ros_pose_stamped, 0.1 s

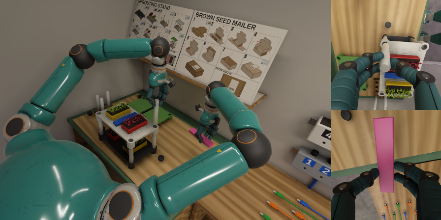R 543 -240 193, -1 0 -100, 94 -33 -1, 23, tips 0 -20 145, 12 21 147, -12 21 147. L 488 -19 310, 0 0 -100, -99 17 0, 9, tips 0 14 145, 12 -12 146, -12 -13 146. Base. Camera -109 -415 768, 71 42 -57, 55 -83 8
right_pose: {position: {x: 0.5435, y: -0.2404, z: 0.1933}, orientation: {x: -0.817, y: -0.577, z: 0.003, w: 0.001}}
right_gripper: {position: 0.0232}
right_thumb: {thumb_x: 0.0000, thumb_y: -0.0196, thumb_z: 0.1452}
right_index: {index_x: 0.0115, index_y: 0.0208, index_z: 0.1468}
right_middle: {middle_x: -0.0115, middle_y: 0.0206, middle_z: 0.1465}
left_pose: {position: {x: 0.4876, y: -0.0189, z: 0.3105}, orientation: {x: 0.646, y: -0.764, z: 0.000, w: 0.000}}
left_gripper: {position: 0.0092}
left_thumb: {thumb_x: 0.0000, thumb_y: 0.0141, thumb_z: 0.1449}
left_index: {index_x: 0.0115, index_y: -0.0115, index_z: 0.1459}
left_middle: {middle_x: -0.0115, middle_y: -0.0128, middle_z: 0.1463}
base: {forward: 0.0000, left: 0.0000, turn_left: 0.000}

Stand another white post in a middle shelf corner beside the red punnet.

right_pose: {position: {x: 0.5434, y: -0.2403, z: 0.1935}, orientation: {x: -0.817, y: -0.577, z: 0.003, w: 0.001}}
right_gripper: {position: 0.0086}
right_thumb: {thumb_x: 0.0000, thumb_y: -0.0049, thumb_z: 0.1394}
right_index: {index_x: 0.0115, index_y: 0.0094, index_z: 0.1434}
right_middle: {middle_x: -0.0115, middle_y: 0.0086, middle_z: 0.1426}
left_pose: {position: {x: 0.4879, y: -0.0179, z: 0.3059}, orientation: {x: 0.646, y: -0.764, z: 0.001, w: -0.003}}
left_gripper: {position: 0.0000}
left_thumb: {thumb_x: 0.0000, thumb_y: -0.0017, thumb_z: 0.1381}
left_index: {index_x: 0.0115, index_y: 0.0001, index_z: 0.1411}
left_middle: {middle_x: -0.0115, middle_y: 0.0012, middle_z: 0.1404}
base: {forward: 0.0000, left: 0.0001, turn_left: 0.000}
